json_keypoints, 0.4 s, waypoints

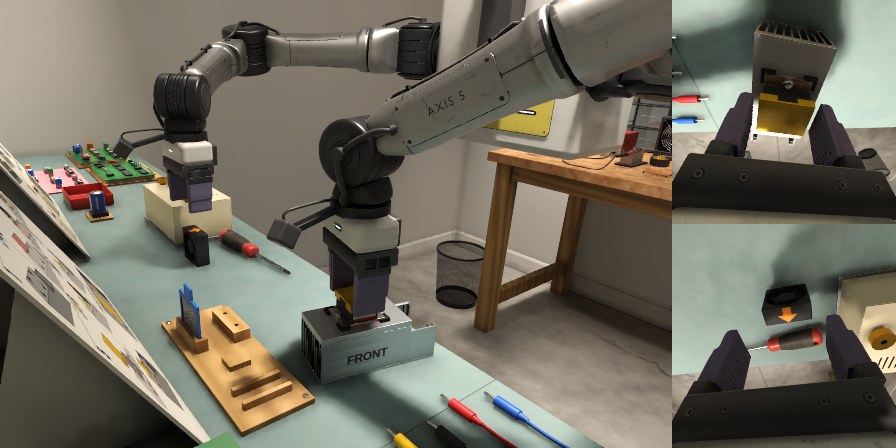R 536 -283 121, 1 0 -100, 1 -100 0, 76. L 484 113 97, 0 0 -100, -23 -97 0, 57. Camera 826 508 368, -58 -74 -34, -80 60 3
{"right": {"points": [535.2, -283.1, 241.2, 535.6, -235.0, 121.2, 537.0, -330.8, 121.1]}, "left": {"points": [484.9, 112.9, 217.1, 475.5, 75.7, 97.1, 493.2, 150.3, 97.1]}}

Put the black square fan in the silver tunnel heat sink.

{"right": {"points": [536.7, -284.6, 233.7, 536.6, -236.6, 113.8, 537.9, -332.4, 113.7]}, "left": {"points": [485.7, 115.7, 233.4, 476.2, 78.3, 113.5, 493.8, 153.0, 113.4]}}
